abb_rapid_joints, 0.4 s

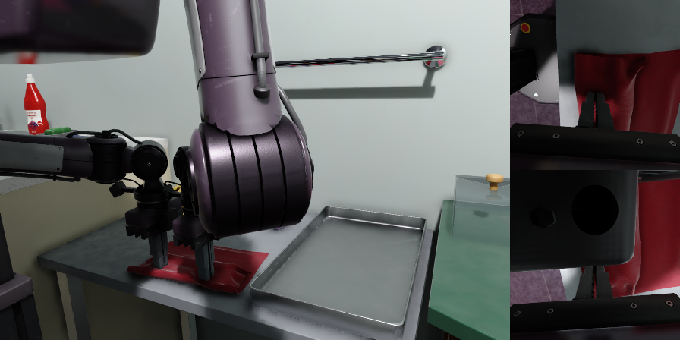R joints -15 14 -38 103 -14 -82 -35, 273 -50 747, 0 0 -100, 100 -3 0, 3. L joints -16 15 -36 104 -10 -82 -43, 275 61 747, 0 0 -100, 100 -3 0, 2. Torso joints 811. Base. Camera -257 -432 1104, 86 44 -25, 44 -90 -4
T_ROB_R: MoveAbsJ [-14.7,14.5,-37.7,102.9,-14.1,-82.1,-34.6], vmax, fine, tool0;
T_ROB_R: g_MoveTo 3.0;
T_ROB_L: MoveAbsJ [-16.2,14.5,-36.0,103.8,-10.4,-82.0,-43.2], vmax, fine, tool0;
T_ROB_L: g_MoveTo 2.2;
Set_torso [810.8];
Set_base [0.0,0.0,0.0];

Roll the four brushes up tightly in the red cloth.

T_ROB_R: MoveAbsJ [-15.2,15.1,-38.2,103.4,-13.8,-81.8,-34.1], vmax, fine, tool0;
T_ROB_R: g_MoveTo 6.5;
T_ROB_L: MoveAbsJ [-16.7,15.2,-36.7,104.2,-10.1,-81.8,-42.7], vmax, fine, tool0;
T_ROB_L: g_MoveTo 6.1;
Set_base [0.1,0.1,0.0];
